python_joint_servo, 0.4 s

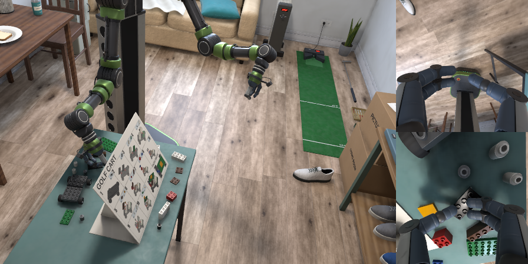R joints 63 7 89 39 -84 106, 345 -586 9, 0 1 -100, -98 -18 0, 15, tips 0 -16 129, 12 16 130, -12 15 130. L joints 0 33 78 41 -104 105, 655 154 170, 0 0 -100, 5 -100 0, 20, tips 0 19 129, 12 -18 131, -12 -18 131. Torso joints 622. Base. Camera 1269 -1211 1142, -42 64 -64, 78 62 10
right.servo_j([1.101, 0.115, 1.556, 0.676, -1.467, 1.857])
right.gripper.move(0.015)
right.move_thumb(0.000, -0.016, 0.129)
right.move_index(0.012, 0.016, 0.130)
right.move_middle(-0.012, 0.015, 0.130)
left.servo_j([0.006, 0.575, 1.356, 0.720, -1.815, 1.841])
left.gripper.move(0.020)
left.move_thumb(0.000, 0.019, 0.129)
left.move_index(0.012, -0.018, 0.131)
left.move_middle(-0.012, -0.018, 0.131)
torso.move(0.622)
base.move(0.000, 0.000, 0.000)

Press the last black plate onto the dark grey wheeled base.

right.servo_j([1.101, 0.115, 1.554, 0.676, -1.467, 1.856])
right.gripper.move(0.000)
right.move_thumb(0.000, -0.010, 0.128)
right.move_index(0.012, 0.012, 0.130)
right.move_middle(-0.012, 0.010, 0.130)
left.servo_j([0.006, 0.575, 1.355, 0.720, -1.815, 1.841])
left.gripper.move(0.021)
